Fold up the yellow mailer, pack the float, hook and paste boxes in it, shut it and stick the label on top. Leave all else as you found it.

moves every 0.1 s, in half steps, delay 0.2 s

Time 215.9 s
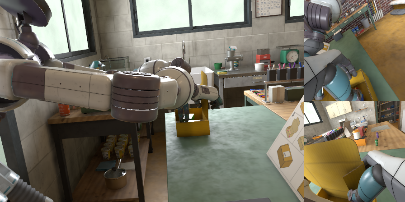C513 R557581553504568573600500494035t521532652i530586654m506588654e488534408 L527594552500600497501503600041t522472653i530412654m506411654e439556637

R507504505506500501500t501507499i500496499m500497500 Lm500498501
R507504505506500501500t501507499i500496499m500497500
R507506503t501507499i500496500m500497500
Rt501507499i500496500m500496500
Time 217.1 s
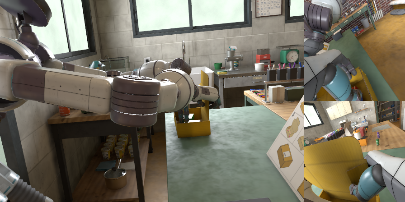C513 R557581553504567574600500494010t522546650i530575653m506577653e488536407 L527596551499600498501502600045t522472653i530404656m506411655e439557637

R489498484486500500500t499486502i500510501m500508501 L500516498i500503500
R490500477484500501500t499494502i500503501m500501501 L502520500i500504500
R494500466482500503500t500494501i500503501m500502501 L502522502i500505500
R496502454480500503500t500493500i500504500m500504500e495460481 L502524502i500505499
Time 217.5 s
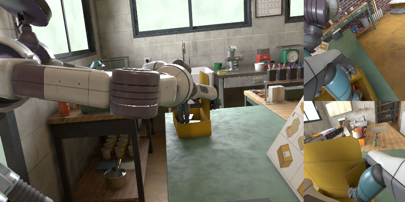C513 R555581548505574567600499494032t521532653i530584654m506585655e488530406 L527596551500600498501502600043t522473653i530406656m506412654e439557637

R497502446478500502500t500489500i500508500m500509499e492460477 L502526502m500500501
R499500447480500501500m500508499e492464479 L502526502i500502499
R501502467488500502500t500497500m500504500 L502528502m500499502
Rt501501500
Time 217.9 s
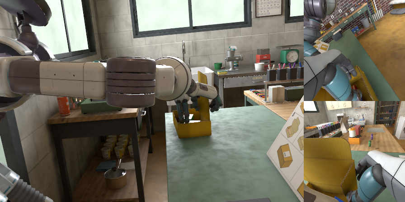C513 R554581539504582557600499494047t521524654i530590655m506591655e487524402 L527596551501600497502503600041t522473653i530411655m506412654e438558637

Rm500499500 Lm499499502
Rm500499500 Lm499499502
Rt500501500
hold
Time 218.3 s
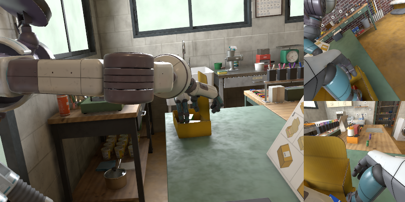C513 R553581536504584554600500494049t521523654i530592655m506593655e486521401 L527596551501600496502504600040t522473653i530412654m506412655e438558637

R506506501 L502528502
R508508501
Lm499498501
hold
hold
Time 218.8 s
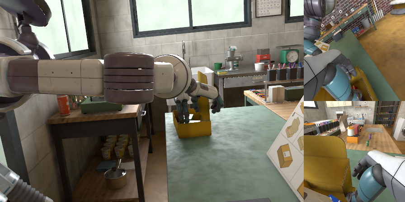C513 R554581536504584554600500494049t521523654i530592655m506593655e486521401 L527596551501600496502504600040t522473653i530412654m506412655e438558637

R489484484495486497500t500503500i500497500m500498500 L504490512509496505500t500502500i500497500m500495501
R472466466491472493500t500502500i500499500m500499500 L506456525509490505500t500506500i500494500m500491501
R463454458490468491500t500506499i500496499m500498499 L510444551505482505500t500509500i500491500m500490500e490462526
R456452457490468489500t500502500i500498500m500499500 L509460580499474506500m500494499e472470539
R457452460490466489500t500502500 L511480602495468507500
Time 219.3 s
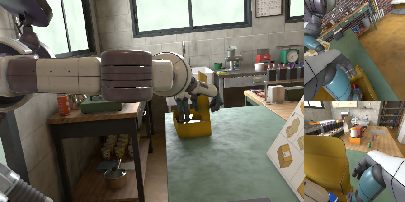C513 R551577531500586551600496506045t521525654i530590655m506591655e482516393 L528591554500600498497502600050t521476653i530407654m505405656e437554640

R459456462490466491500t500507499i500496500m500498500 L514490609495464507500t500502500
R461456462491466493500t500500499i501500500e464458453 L518494609495464507500
R462458464491466493500t500498500i500501500e467458461 L518494607493464505500
R464464476490466491500 L513492605493464505500
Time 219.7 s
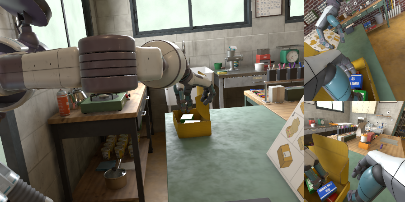C513 R542568524496589545596490527039t521529653i530587655m506590654e477510385 L530587572496600495476504597060t521482653i530402654m505401655e430552647

R466472491490468491500 L514490607495464505500e459484533
R474486514489468494500 L514492609495464507500m500501500e462480531
R482502537489468494500 L516492609495464507500e466484526
R490518560491468493500 L516496607495464505500e469488523
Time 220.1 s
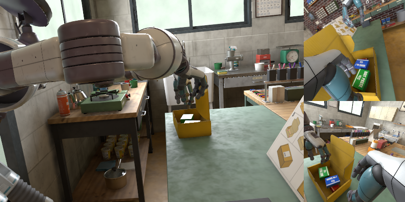C513 R533560518492593536584487552040t521528653i530588655m506589654e472502380 L533584598493599488448507585060t521482653i530402654m505401655e419549656

R493524578490468491500 L519492602495464505500e475488518
R494532588490468491500 L526494583495464505500e487490510
R495534592490468491500 L538494559495464505500e504492501
R495536592490468491500 L553496528495464505500e521494490
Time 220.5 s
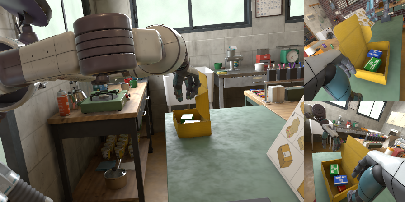C513 R531563529490596528571487570040t521528653i530588655m506589654e479501389 L536583617492598482429507570060t521482653i530402654m505402655e415547659

R495534592490468491500 L565498501495464505500e534494482
R495532592490468491500 L573498486495464505500
R495536592490468491500 L574500482495464505500
R495534594490468491500e533522602 L576500479495464505500
